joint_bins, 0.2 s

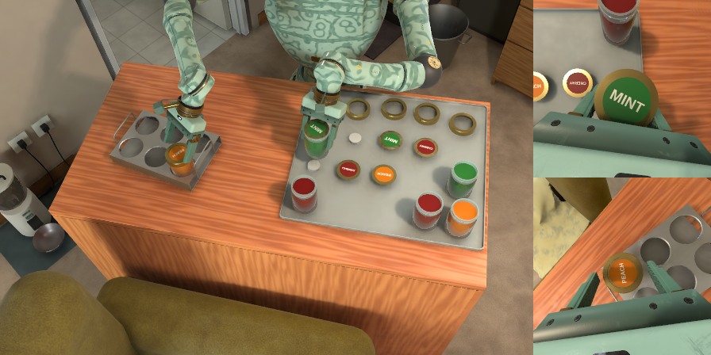R joints 126 24 -125 64 -113 82 52, 720 -290 122, 41 -31 -86, -60 -80 0, 84. L joints 89 22 -62 94 99 -119 -94, 608 75 96, 40 -11 -91, -28 -96 0, 67. Torso joints 236. Base. Camera 1493 249 1297, -51 -20 -84, -23 97 -9

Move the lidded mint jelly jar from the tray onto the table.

139 160 137 174 129 100 92 195 131 114 120 140 132 127 141 131 128 128 128 128
